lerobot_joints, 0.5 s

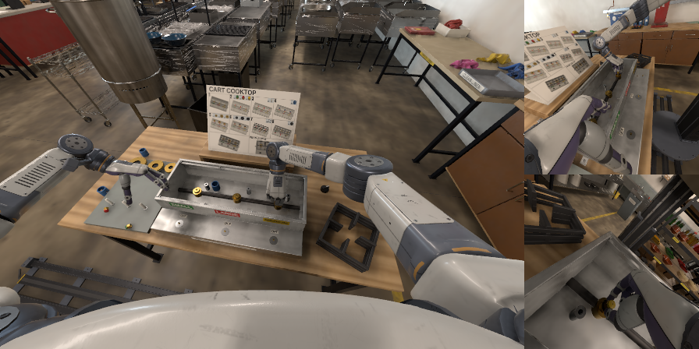R joints 67 8 -97 48 104 -95 -137, 501 -75 862, 0 -1 -100, -100 4 0, 2, tips 12 35 123, 17 59 125, 6 44 69, -10 40 61, -21 40 55. L joints 38 67 -43 77 119 -87 -52, 442 390 1012, -44 -23 -87, -47 88 0, 96, tips 15 12 123, 21 -106 124, 4 -106 125, -13 -107 122, -28 -104 102. Torso joints 820. Base. Head 0 52. Camera 125 -1 1525, 62 0 -79, 0 -100 0
{"right_j1.pos": 66.6, "right_j2.pos": 8.0, "right_j3.pos": -96.7, "right_j4.pos": 48.4, "right_j5.pos": 104.0, "right_j6.pos": -94.6, "right_j7.pos": -137.4, "right_grip.pos": 2, "right_thumb_x.pos": 11.8, "right_thumb_y.pos": 34.8, "right_thumb_z.pos": 123.2, "right_index_x.pos": 16.6, "right_index_y.pos": 59.3, "right_index_z.pos": 124.6, "right_middle_x.pos": 6.1, "right_middle_y.pos": 44.1, "right_middle_z.pos": 69.3, "right_ring_x.pos": -9.6, "right_ring_y.pos": 40.0, "right_ring_z.pos": 61.1, "right_little_x.pos": -20.9, "right_little_y.pos": 40.0, "right_little_z.pos": 55.2, "left_j1.pos": 37.8, "left_j2.pos": 66.9, "left_j3.pos": -42.6, "left_j4.pos": 77.1, "left_j5.pos": 119.0, "left_j6.pos": -87.1, "left_j7.pos": -52.5, "left_grip.pos": 100, "left_thumb_x.pos": 15.1, "left_thumb_y.pos": 12.0, "left_thumb_z.pos": 123.1, "left_index_x.pos": 21.1, "left_index_y.pos": -105.7, "left_index_z.pos": 124.2, "left_middle_x.pos": 4.0, "left_middle_y.pos": -106.2, "left_middle_z.pos": 125.3, "left_ring_x.pos": -12.5, "left_ring_y.pos": -106.9, "left_ring_z.pos": 121.6, "left_little_x.pos": -28.1, "left_little_y.pos": -104.4, "left_little_z.pos": 102.2, "t1.pos": 820.2, "forward.pos": 0.0, "left.pos": 0.0, "turn_left.pos": 0.0, "pan.pos": -0.1, "tilt.pos": 52.0}

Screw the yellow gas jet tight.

{"right_j1.pos": 61.0, "right_j2.pos": 27.2, "right_j3.pos": -88.5, "right_j4.pos": 70.4, "right_j5.pos": 108.3, "right_j6.pos": -63.7, "right_j7.pos": -87.8, "right_grip.pos": 0, "right_thumb_x.pos": 18.7, "right_thumb_y.pos": 54.3, "right_thumb_z.pos": 115.6, "right_index_x.pos": 18.7, "right_index_y.pos": 40.3, "right_index_z.pos": 116.5, "right_middle_x.pos": 6.5, "right_middle_y.pos": 44.2, "right_middle_z.pos": 63.6, "right_ring_x.pos": -9.5, "right_ring_y.pos": 41.1, "right_ring_z.pos": 56.7, "right_little_x.pos": -20.8, "right_little_y.pos": 40.3, "right_little_z.pos": 52.0, "left_j1.pos": 37.8, "left_j2.pos": 66.9, "left_j3.pos": -42.6, "left_j4.pos": 77.0, "left_j5.pos": 119.0, "left_j6.pos": -87.2, "left_j7.pos": -52.6, "left_grip.pos": 100, "left_thumb_x.pos": 15.1, "left_thumb_y.pos": 12.0, "left_thumb_z.pos": 123.1, "left_index_x.pos": 21.1, "left_index_y.pos": -105.7, "left_index_z.pos": 124.2, "left_middle_x.pos": 4.0, "left_middle_y.pos": -106.2, "left_middle_z.pos": 125.3, "left_ring_x.pos": -12.5, "left_ring_y.pos": -106.9, "left_ring_z.pos": 121.6, "left_little_x.pos": -28.1, "left_little_y.pos": -104.4, "left_little_z.pos": 102.2, "t1.pos": 820.5, "forward.pos": 0.1, "left.pos": 0.2, "turn_left.pos": 0.0, "pan.pos": -0.1, "tilt.pos": 52.0}
